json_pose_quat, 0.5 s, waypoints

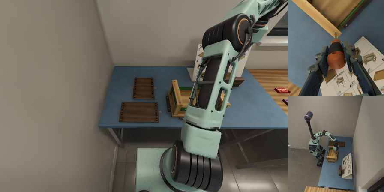R 540 -361 314, 1 -1 -100, 54 84 0, 31. Base. Head 0 53. Camera -6 135 688, 61 0 -79, 0 -100 0
{"arm": {"position": [0.540, -0.361, 0.314], "rotation": [0.005, 0.279, 0.960, -0.001], "gripper": 0.031}, "base": [0.000, 0.000, 0.000], "head": [0.001, 0.918]}

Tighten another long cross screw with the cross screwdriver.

{"arm": {"position": [0.539, -0.360, 0.320], "rotation": [-0.001, 0.132, 0.991, -0.001], "gripper": 0.022}}
